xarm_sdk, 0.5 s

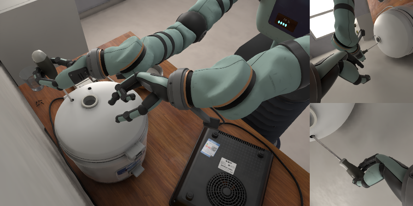R 769 -263 394, 28 -95 -11, 95 29 -12, 23, tips 12 20 105, 20 55 105, 5 56 105. L 724 -45 427, 85 -25 -47, 28 96 0, 15, tips 13 -20 104, 13 -59 105, 5 -37 62. Camera 834 185 778, -39 -45 -80, -76 65 1
right.set_servo_cartesian([769.4, -263.3, 393.7, -132.3, 80.9, 154.4])
right.set_gripper_position(245)
right.move_thumb(11.9, 19.7, 104.6)
right.move_index(19.8, 55.3, 105.4)
right.move_middle(4.7, 55.7, 105.2)
left.set_servo_cartesian([723.6, -45.5, 426.9, -179.9, 62.1, 163.7])
left.set_gripper_position(162)
left.move_thumb(12.8, -19.9, 104.4)
left.move_index(12.6, -59.0, 105.0)
left.move_middle(5.0, -36.8, 62.5)

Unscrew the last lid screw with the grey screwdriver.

right.set_servo_cartesian([756.1, -265.1, 391.4, -152.2, 82.7, 153.2])
right.set_gripper_position(89)
right.move_thumb(16.4, 37.3, 100.0)
right.move_index(19.1, 45.3, 102.7)
right.move_middle(5.2, 48.5, 102.6)
left.set_servo_cartesian([723.4, -45.7, 426.9, -180.0, 62.1, 163.6])
left.set_gripper_position(159)
left.move_thumb(13.0, -19.9, 104.4)
left.move_index(12.4, -59.2, 105.0)
left.move_middle(5.0, -36.7, 62.8)
